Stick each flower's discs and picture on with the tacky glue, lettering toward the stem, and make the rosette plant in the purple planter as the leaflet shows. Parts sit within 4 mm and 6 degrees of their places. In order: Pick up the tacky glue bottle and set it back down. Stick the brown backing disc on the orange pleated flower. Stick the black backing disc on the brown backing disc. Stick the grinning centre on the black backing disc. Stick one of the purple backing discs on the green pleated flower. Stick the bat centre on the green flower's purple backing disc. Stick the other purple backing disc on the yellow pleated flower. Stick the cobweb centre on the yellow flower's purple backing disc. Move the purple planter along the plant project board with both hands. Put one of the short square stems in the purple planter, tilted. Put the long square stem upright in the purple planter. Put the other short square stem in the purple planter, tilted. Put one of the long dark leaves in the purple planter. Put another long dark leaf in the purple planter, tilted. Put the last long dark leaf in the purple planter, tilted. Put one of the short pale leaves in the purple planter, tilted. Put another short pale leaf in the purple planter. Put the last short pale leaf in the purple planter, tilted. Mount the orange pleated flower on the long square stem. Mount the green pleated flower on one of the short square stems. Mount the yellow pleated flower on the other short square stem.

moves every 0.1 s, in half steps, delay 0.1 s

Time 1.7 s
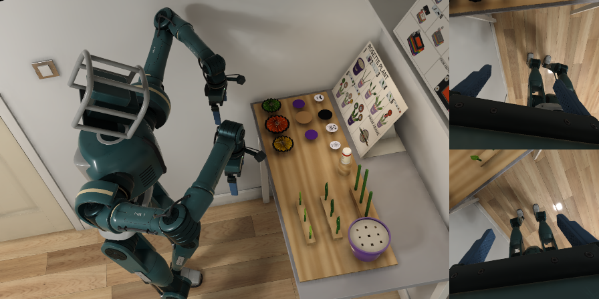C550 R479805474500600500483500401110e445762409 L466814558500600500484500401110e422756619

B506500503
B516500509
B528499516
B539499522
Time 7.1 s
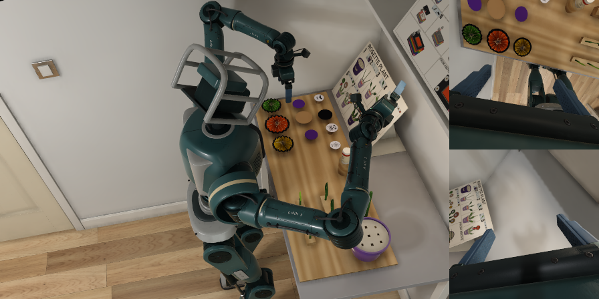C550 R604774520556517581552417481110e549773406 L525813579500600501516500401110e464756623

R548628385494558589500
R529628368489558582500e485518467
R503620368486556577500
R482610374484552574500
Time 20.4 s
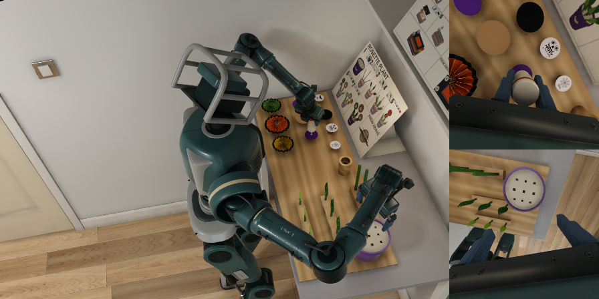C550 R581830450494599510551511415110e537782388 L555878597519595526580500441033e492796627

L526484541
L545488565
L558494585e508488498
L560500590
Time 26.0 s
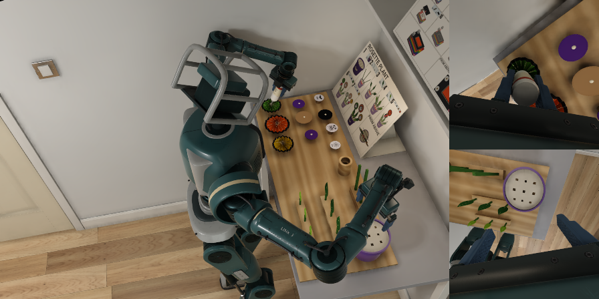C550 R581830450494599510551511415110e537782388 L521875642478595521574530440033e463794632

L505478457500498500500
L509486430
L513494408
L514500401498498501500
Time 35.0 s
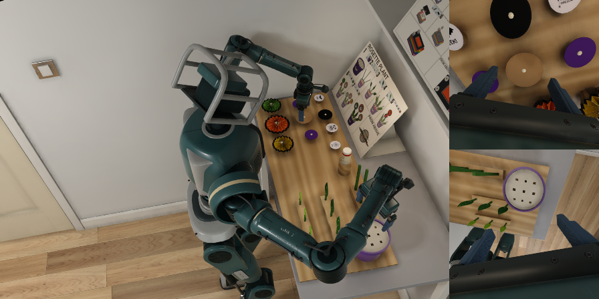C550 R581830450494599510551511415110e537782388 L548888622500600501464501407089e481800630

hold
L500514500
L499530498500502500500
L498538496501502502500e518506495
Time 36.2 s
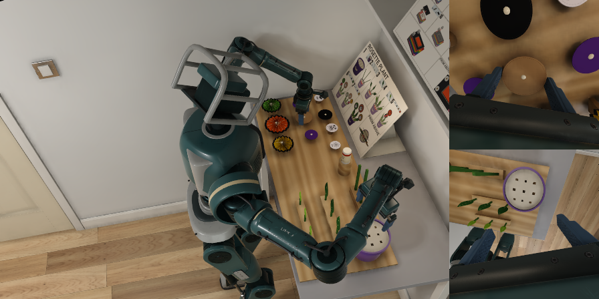C550 R581830450494599510551511415110e537782388 L548896621500600501463501407075e485802629

L499496498
L494480497
L486462494502500499500
L462448484502498499500
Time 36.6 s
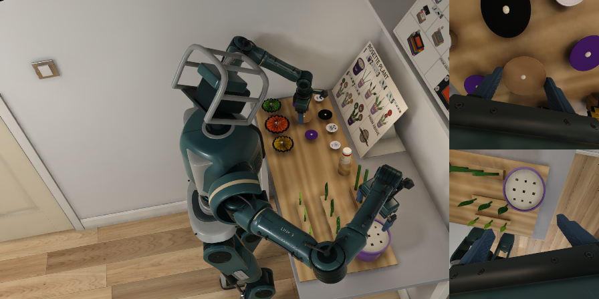C550 R581830450494599510551511415110e537782388 L547893621500600501463501407074e484801629

L438446471502498499500
L415452467503498496500
L406464467502500495500
L406484470499500494500
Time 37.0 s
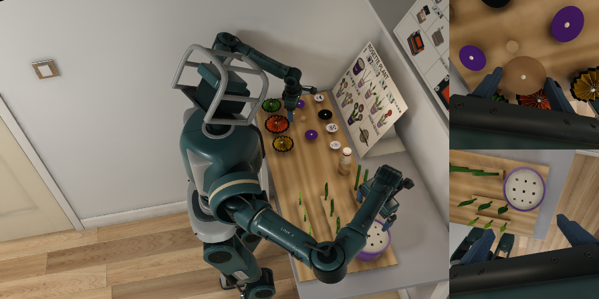C550 R581830450494599510551512415110e537782388 L533883615502600504465504407074e470797632

L415504474495502496500
L440524479497502504500
L466534486498502510500
L489524492
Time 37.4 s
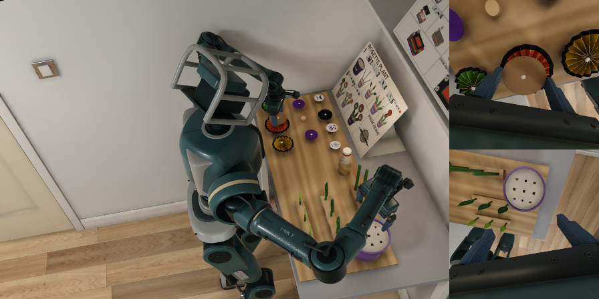C550 R581830450494599510551511415110e537782388 L518884610503600502464503407074e454794632

L497510499500500504500
hold
hold
L502510499498500501500
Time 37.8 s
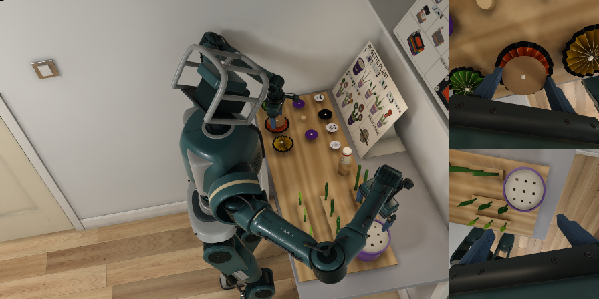C550 R581830450494599510551511415110e537782388 L517887610500600502463502407074e456795632

L502520499
L500518500
L501506502500500500503
hold
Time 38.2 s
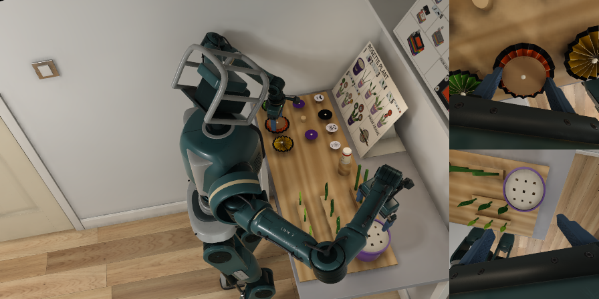C550 R581830450494599510551511415110e537782388 L517890610500600501463501407074e458795632

L501496502499500498500
L503484501497498499500
L509472504495496496500
L530474518491490491500
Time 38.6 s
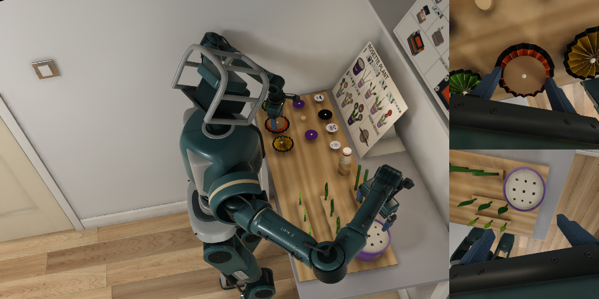C550 R581830450494599510551511415110e537782388 L518887610500600500464500407077e457795632

L551484534485484485500
L575496545483478484500
L589502546483472484500
L599504534486468491500
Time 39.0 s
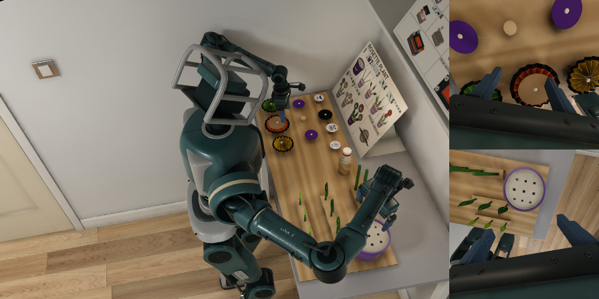C550 R581830450494599510551511415110e537782388 L530885617511599491476493403077e457795632

L604506518494468501500e592510500
L608504505503470510500
L608502500510472515500
L600508502514476518500
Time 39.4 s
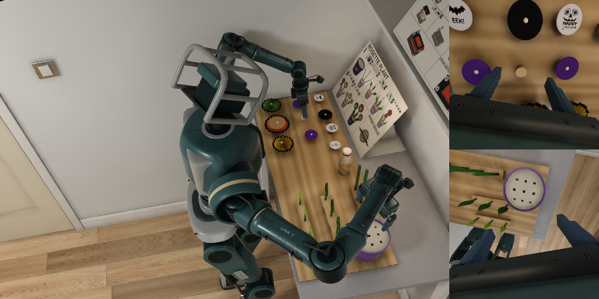C550 R581830450494599510551511415110e537782388 L551886621511599490498491400077e475797631

L597510508514478518500
L576514512511482512500
L550514510506488508500
L522510507505494504500
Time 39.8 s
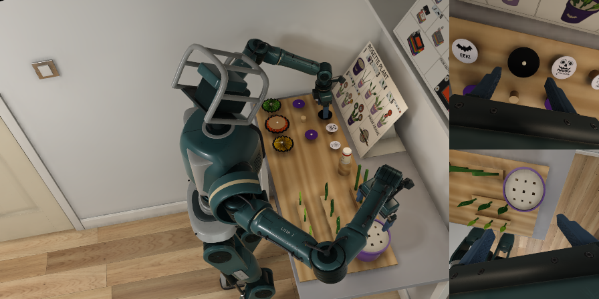C550 R581830450494599510551511415110e537782388 L569888623501600500513499401077e499801624

L508504503
hold
hold
L499514503
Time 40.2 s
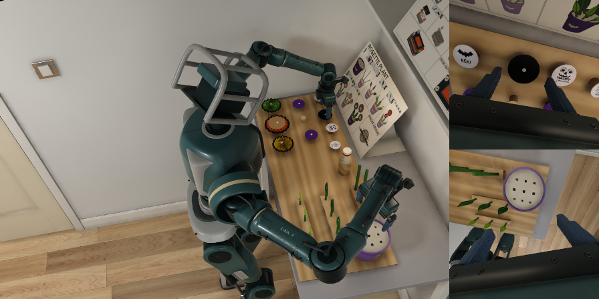C550 R581830450494599510551511415110e537782388 L571888623500600501515501401077e503803621

L499528503e508506494
L501536502
L503532501
L500520500
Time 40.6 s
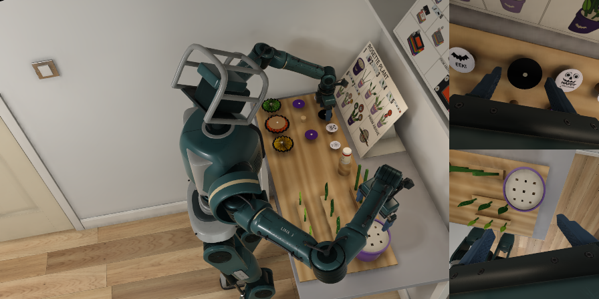C550 R581830450494599510551511415110e537782388 L571894624500600501515501401077e505804620

hold
L500500500
hold
L500500500502500499483
hold
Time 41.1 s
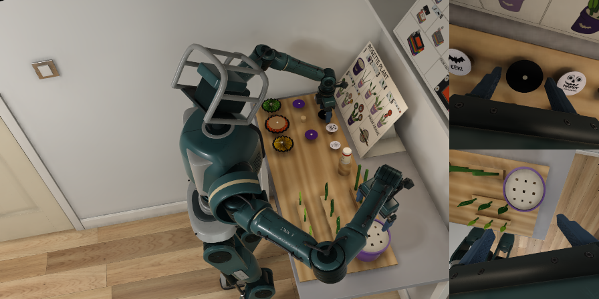C550 R581830450494599510551511415110e537782388 L571896623500600501515501401077e505806619

hold
hold
hold
hold
L497492499
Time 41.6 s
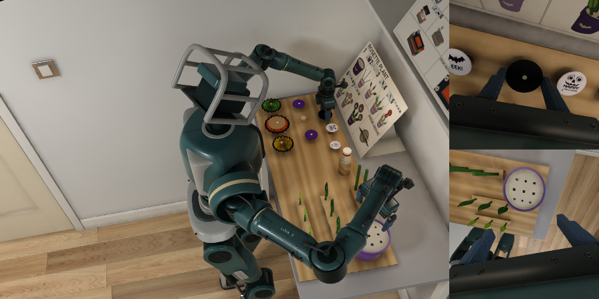C550 R581830450494599510551511415110e537782388 L571896624500600502515502401062e505805619

L494478497
L476468488500498500500
L450470477
L423476472501498502500
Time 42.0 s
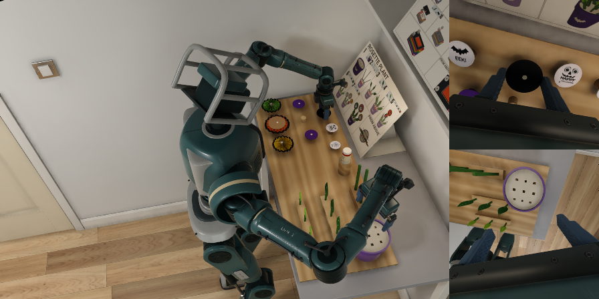C550 R581830450494599510551512415110e537782388 L568891622500600502516502401062e502803621

L408482475
L400484482500498500500
L396486486
L394484487
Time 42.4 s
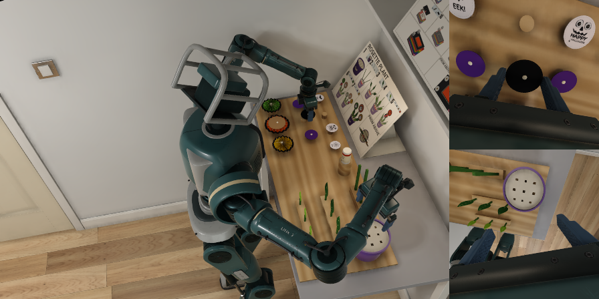C550 R581830450494599510551512415110e537782388 L549887617501600502517502401062e486799629

L395484485498502501500
L398486481
L404492475498502501500
L419502474
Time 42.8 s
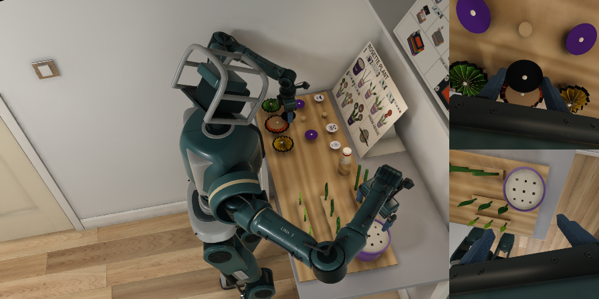C550 R581830450494599510551512415110e537782388 L528884614501600502516502401062e465796632

L445514481499502503500
L471516488
L488510495
hold
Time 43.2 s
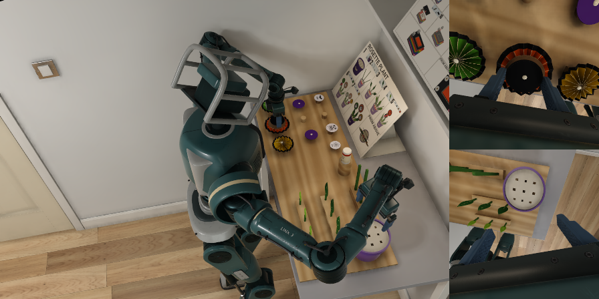C550 R581830450494599510551511415110e537782388 L517886610500600501515501401062e456794632

hold
hold
L503510501
L503516501
L500514500
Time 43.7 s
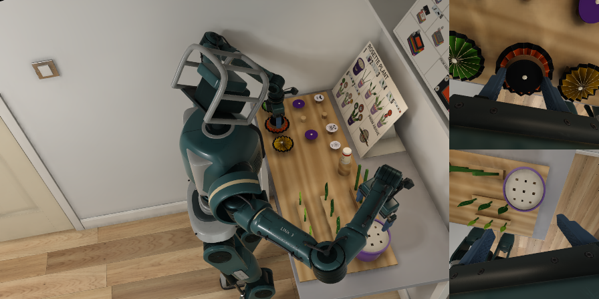C550 R581830450494599510551511415110e537782388 L517888610500600501515501401062e457795632

L498506501499500498503
hold
L500498500500500500500
L504486500
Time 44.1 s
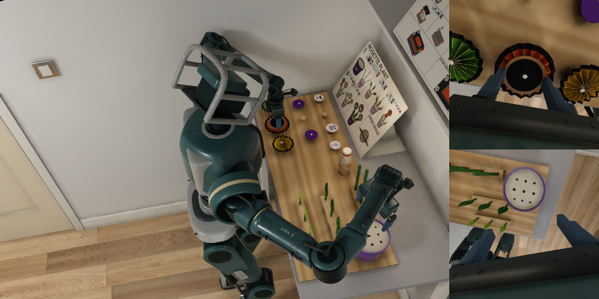C550 R581830450494599510551511415110e537782388 L517889610501600501515501401065e457795632

L513476500
L537478497
L565488491
L589498490e589508501
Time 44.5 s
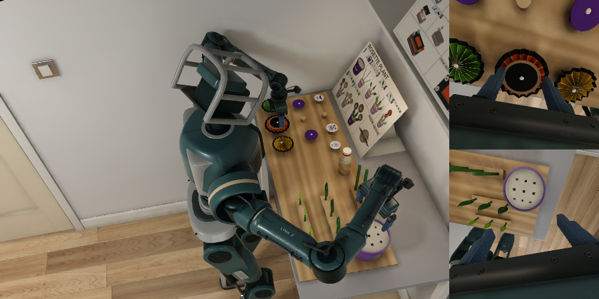C550 R581830450494599510551511415110e537782388 L522885610500600501515501401065e458795632

L604502487e605504495
L610506486
L607510485
L609512484500500500500
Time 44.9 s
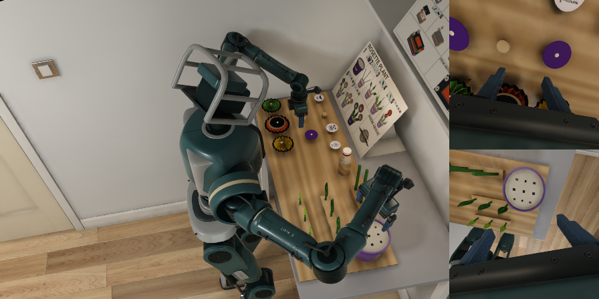C550 R581830450494599510551511415110e537782388 L544886607500600501515501401065e479796631

L610510486
L608506487
L604504487
L580506490e571510459
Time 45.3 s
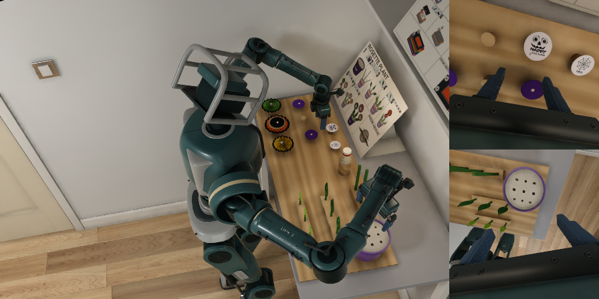C550 R581830450494599510551511415110e537782388 L566887604500600501515501401065e499800624

L555510494
L529506499
hold
hold
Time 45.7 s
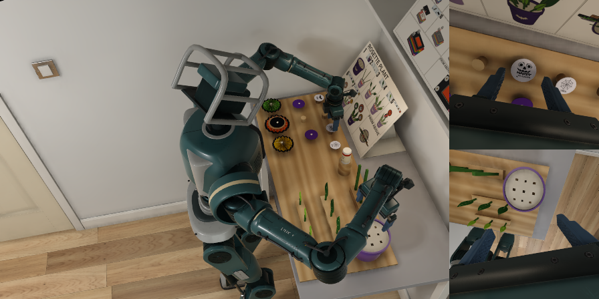C550 R581830450494599510551511415110e537782388 L576889603500600501515501401065e510802617

hold
hold
L498514501
L499528503
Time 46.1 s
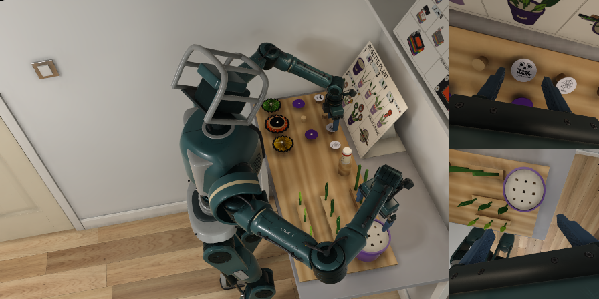C550 R581830450494599510551511415110e537782388 L576889603500600501515501401065e510802617

L498536501
L500530500
L500520500
hold
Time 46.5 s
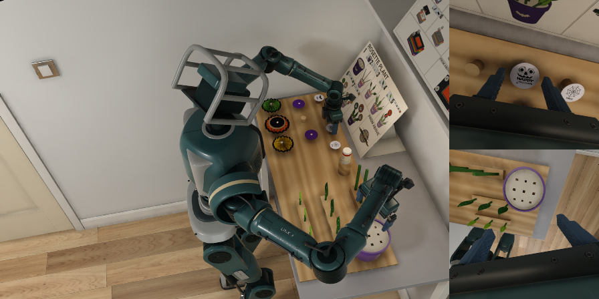C550 R581830450494599510551511415110e537782388 L576895603500600501515501401065e511805616

L500500500
L500498500500500500482
hold
L500500500
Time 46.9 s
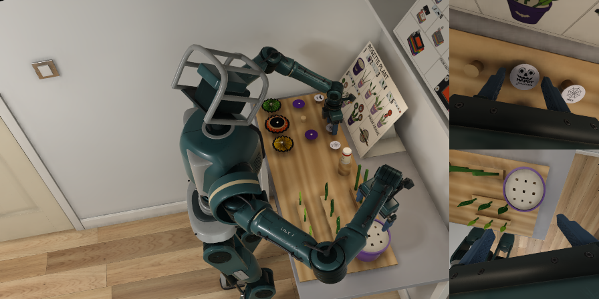C550 R581830450494599510551511415110e537782388 L576896603500600501515501401059e511806615

hold
L498498501
L494488501
L485478501
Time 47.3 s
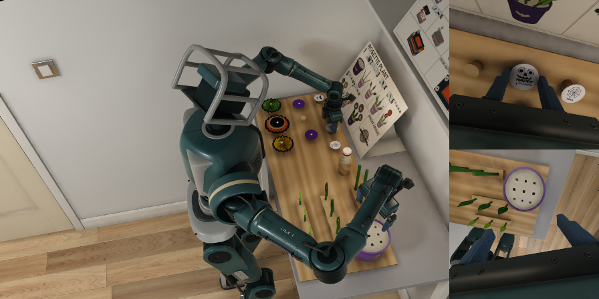C550 R581830450494599510551511415110e537782388 L576895603500600501515501401050e511806615

L460472505498500501500
L432474508
L410476513e425472546
L398476512498500501500e415470544
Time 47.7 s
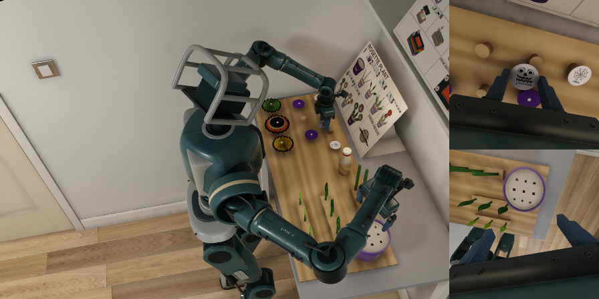C550 R581830450494599510551512415110e537782388 L566890604500600501515501401050e503802621

L394476512
L392480513
L392486513
L392490513
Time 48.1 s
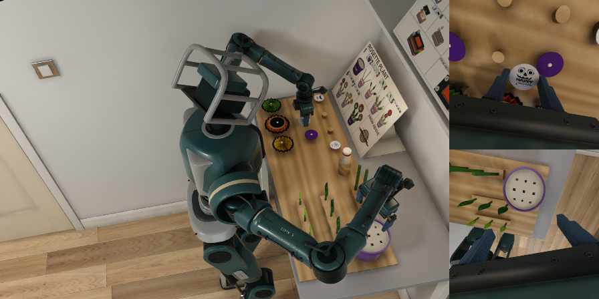C550 R581830450494599510551512415110e537782388 L544885607500600500515500401050e484797630

L394496512501500502500
L398500512502500499500
L419506508
L446510505
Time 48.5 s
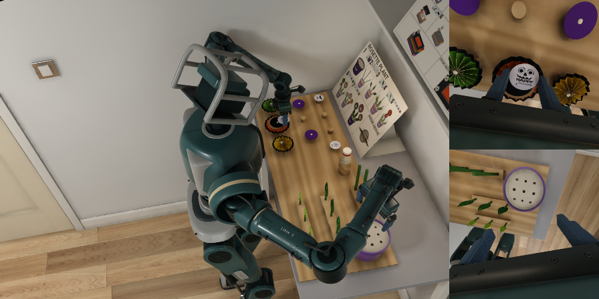C550 R581830450494599510551512415110e537782388 L522885610501600501515501401050e462795632

L474508502
hold
hold
hold
L501510502501500502500
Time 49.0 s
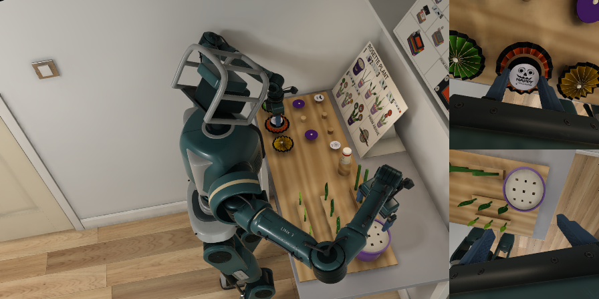C550 R581830450494599510551511415110e537782388 L517886610500600501515501401050e455794632

L501518502
L500514500
L500504500500500500503
L500500500
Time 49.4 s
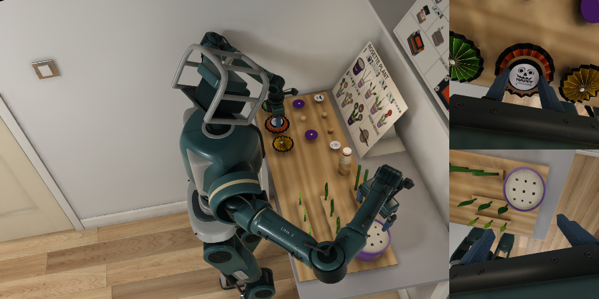C550 R581830450494599510551511415110e537782388 L517888610500600501515501401050e457795632

L500498500
L500494500
L500488500
L502490499
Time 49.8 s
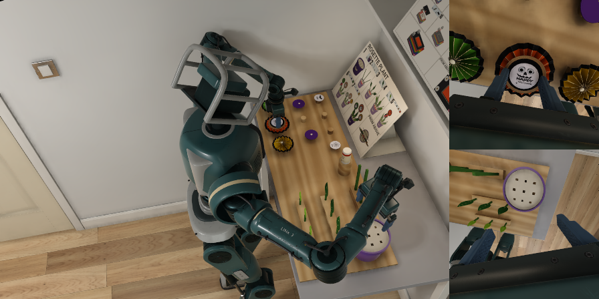C550 R581830450494599510551511415110e537782388 L517888610500600501515501401053e457795632

hold
hold
hold
L498500501500500500488
hold
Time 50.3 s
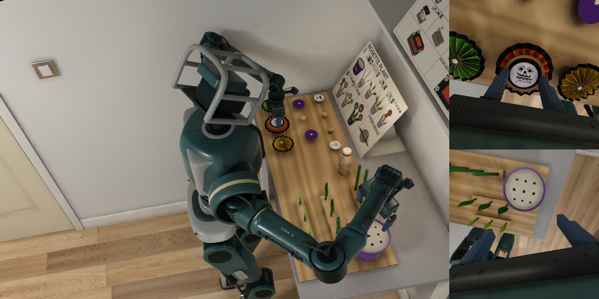C550 R581830450494599510551511415110e537782388 L518887610500600501515501401053e456795632

hold
hold
hold
L499508498
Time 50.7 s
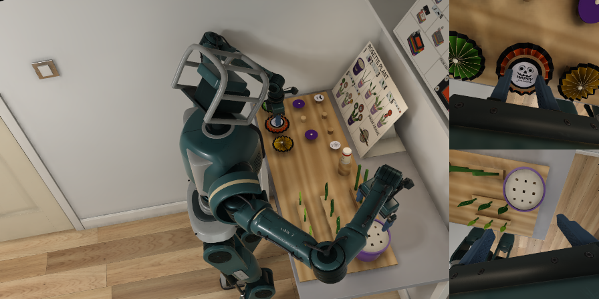C550 R581830450494599510551511415110e537782388 L517887610500600501515501401041e456795632

L499514498
L499512498
L500502500
L500492500
